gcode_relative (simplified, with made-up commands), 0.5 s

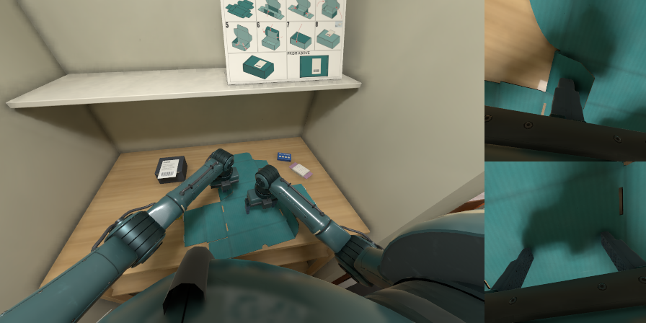R 438 -177 15, 8 0 -100, 4 -100 0, 100. L 544 -46 43, 18 2 -98, 8 -100 -1, 0. Base. Head -14 43. Camera 108 -19 608, 71 -17 -68, -24 -97 0

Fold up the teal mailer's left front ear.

T1 G91 G1 X0.0 Y0.0 Z0.0 A0.0 B0.0 C0.0 S100.4
T2 G91 G1 X-6.6 Y42.1 Z26.4
